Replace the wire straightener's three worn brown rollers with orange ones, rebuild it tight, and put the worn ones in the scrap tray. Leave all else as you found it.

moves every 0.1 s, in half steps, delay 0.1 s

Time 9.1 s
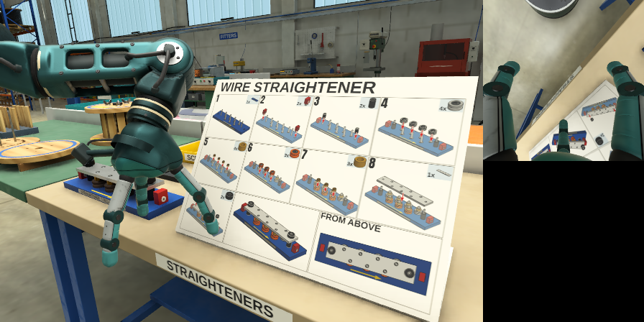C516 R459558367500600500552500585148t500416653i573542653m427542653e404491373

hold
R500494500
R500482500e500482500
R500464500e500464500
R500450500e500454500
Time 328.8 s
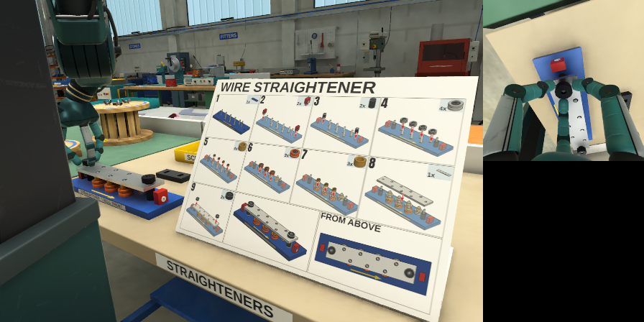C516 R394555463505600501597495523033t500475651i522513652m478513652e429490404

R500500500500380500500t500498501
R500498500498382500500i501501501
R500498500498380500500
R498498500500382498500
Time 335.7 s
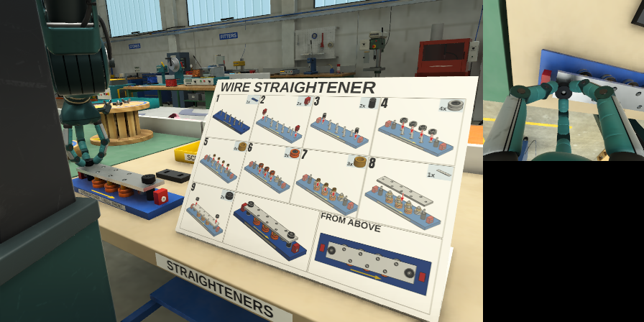C516 R394555464502600496556496418023t500481652i517510652m482510652e430497391

R500500498498442500500t500499500i501500500m499501500
R502500498500412500500t500499500i501500500m498501500
R500500500500392500500t500498500i502501500m498501500
R500500500500382500500t500495499i505503499m496502500
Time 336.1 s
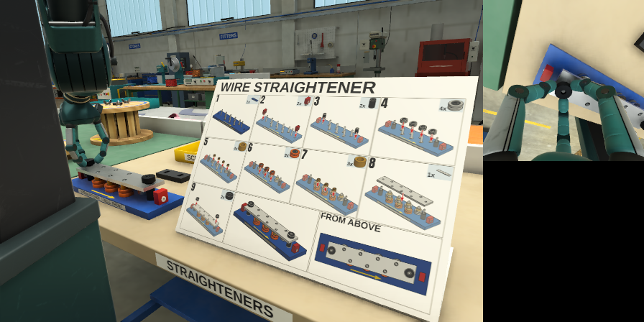C516 R394555463505600497582494443028t500477653i519511653m481511652e430496394

R500500502500380502500t500495499i505503499
R500500502500380502500t500497500i503502500
R500498502500380500500
R500498502500382500500
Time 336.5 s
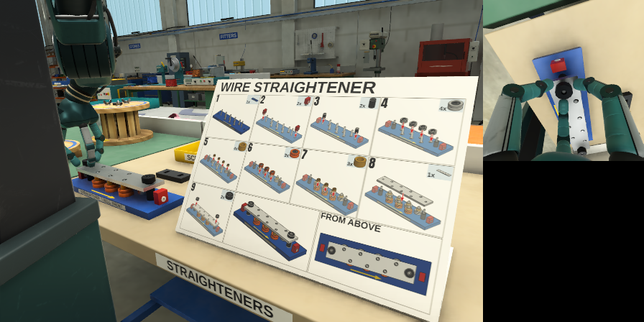C516 R394555463505600501597494523038t500472652i524514652m477513652e429490404

R500498500498380500500
R502500500498380500500
R500498500500380500500m499500500
R500498500500382500500
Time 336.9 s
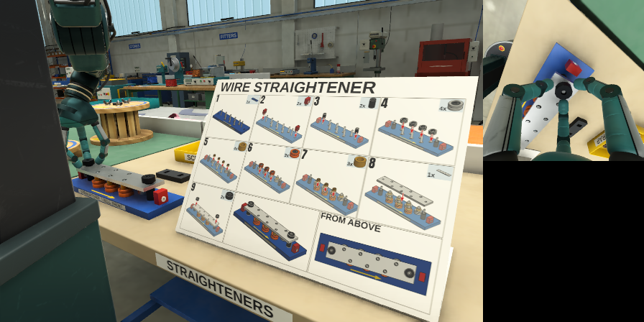C516 R394555463503600505548494588038t500473652i524514653m477513652e423480416

R500498500500382498500
R500498500500382498500
R498500500500380500500
R500500500500380500500
